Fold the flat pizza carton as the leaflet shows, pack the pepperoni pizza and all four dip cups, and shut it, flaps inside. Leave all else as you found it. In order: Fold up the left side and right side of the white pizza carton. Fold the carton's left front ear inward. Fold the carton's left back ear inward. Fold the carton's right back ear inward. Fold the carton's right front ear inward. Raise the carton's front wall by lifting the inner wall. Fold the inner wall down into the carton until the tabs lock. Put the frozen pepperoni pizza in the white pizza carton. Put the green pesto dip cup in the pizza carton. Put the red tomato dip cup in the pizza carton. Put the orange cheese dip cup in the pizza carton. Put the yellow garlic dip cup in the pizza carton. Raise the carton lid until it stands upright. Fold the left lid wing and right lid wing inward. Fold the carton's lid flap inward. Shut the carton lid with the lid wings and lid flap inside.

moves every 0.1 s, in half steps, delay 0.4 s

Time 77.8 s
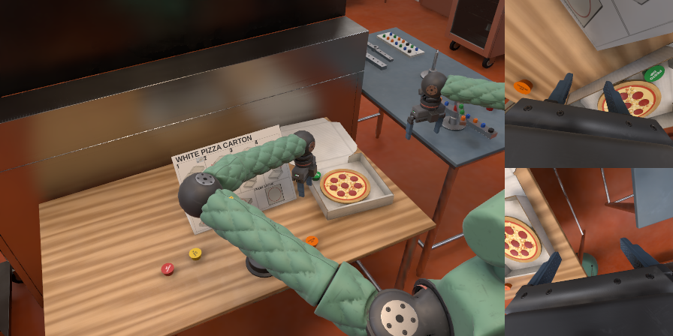C541 R648755577500600500596500526110e752697503 L532783534507600496550500587058e454692438

L407498430501500503500e459524409
L399498435e465524411
L393498440501500503500
L387500443
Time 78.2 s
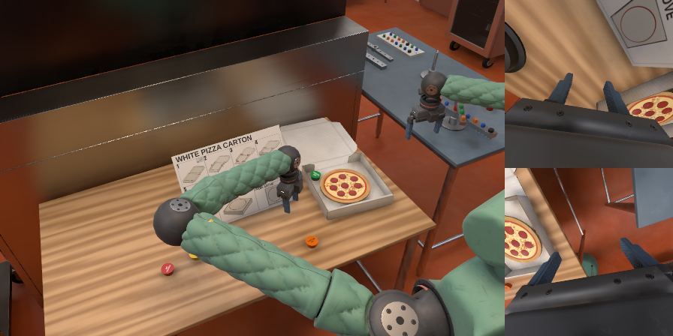C541 R647755577500600500596500526110e752697503 L515784514506600497550500587058e440696412

L386498447501500503500e477532414
L383498448e482530417
L385498446501500503500e487528420
L385498446501500503500e491534425
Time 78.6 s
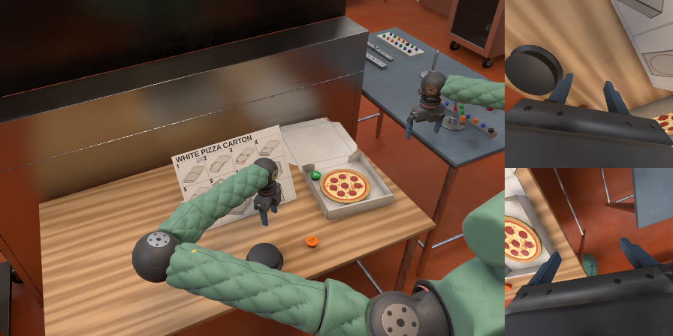C541 R647755576500600500596500526110e752697503 L493784501504600498550500587058e432702389

L386496447e494542429
L383496448501500503500
L383498448
L382498447499500504500
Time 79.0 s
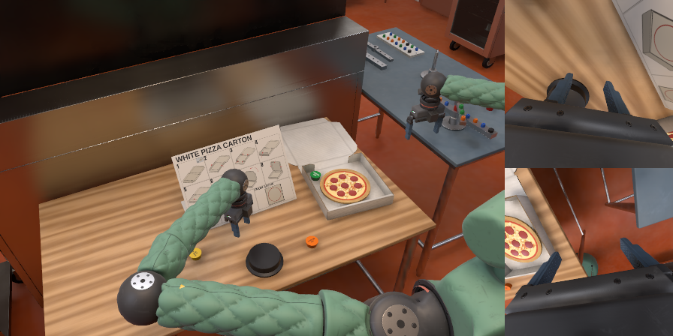C541 R647755577500600500596500526110e751697503 L472784491504600498550500587058e429707373

L382498447
L382498447502500504500
L383498448
L383498445
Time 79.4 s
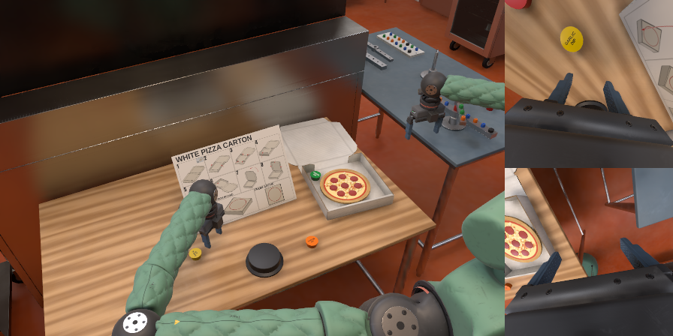C541 R647755576500600500596500526110e751697503 L447784481503600499550500587058e428717356

L416496460501500503500
L458496480
hold
hold
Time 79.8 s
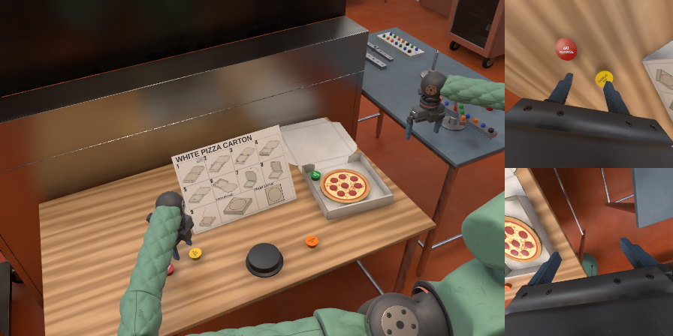C541 R647755577500600500596500526110e751697503 L422785470501600500550499587058e429723343

hold
hold
L504496498
L507494500
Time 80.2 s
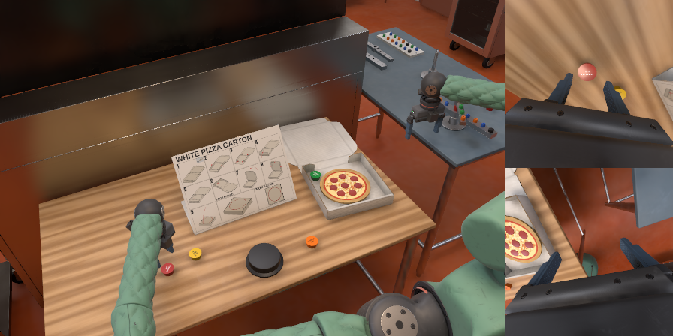C541 R647755577500600500596500526110e751697503 L411785465500600500550500587058e430725339

hold
L506494502
hold
hold
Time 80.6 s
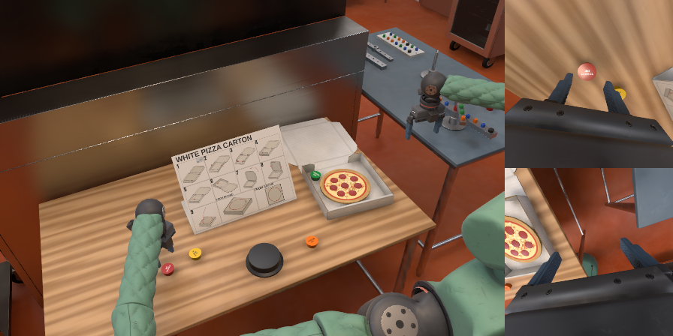C541 R647755577500600500596500526110e751697503 L411785465500600500550500587058e430725339

L501502498
L499524494
L498550492
L498558492
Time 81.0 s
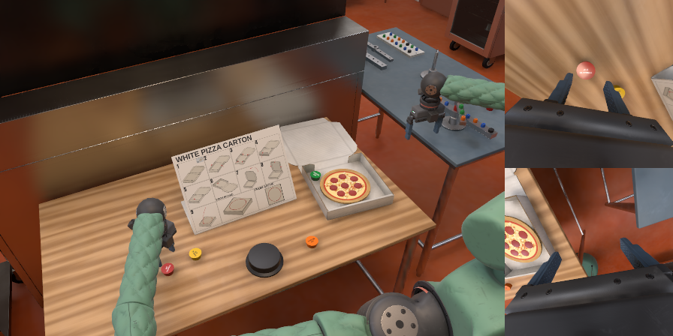C541 R647755577500600500596500526110e751697503 L412785465500600500550500587058e430725339

L501548496
L502540497
L504532498
L503520499
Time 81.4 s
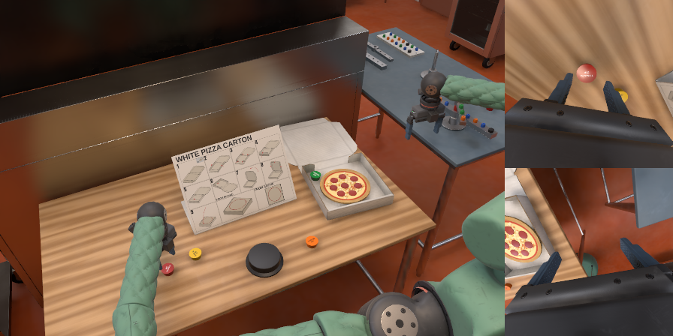C541 R647755576500600500596500526110e751697503 L411792464500600500550500587058e430725339

hold
L501496498
hold
hold
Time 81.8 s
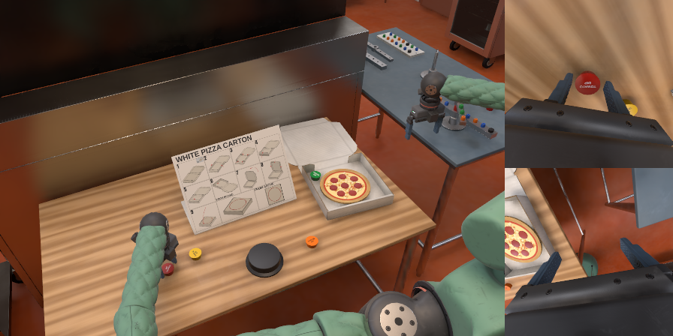C541 R647755577500600500596500526110e751697503 L411800464500600500550500587058e430725340

hold
L503496499500500500482
hold
hold
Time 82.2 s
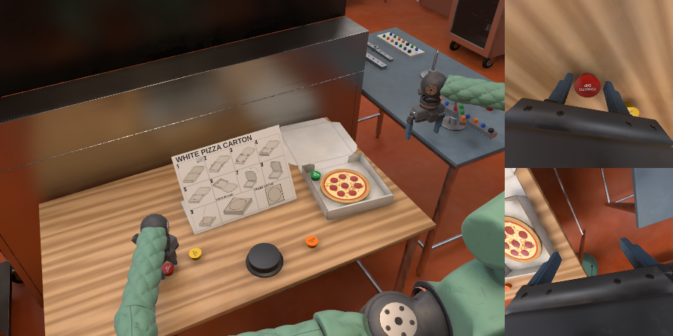C541 R647755577500600500596500526110e751697503 L411801464500600500550500587058e430725340

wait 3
L502478497
L502444497
L503418499
L503408499
